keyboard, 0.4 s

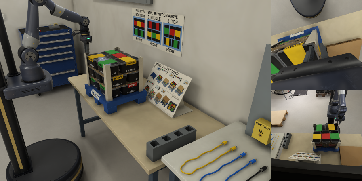R -383 468 1670, 0 100 0, -55 0 83, 24. Base. Camera 841, -1 44 90, 100 2 0

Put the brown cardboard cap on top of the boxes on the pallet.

> r33
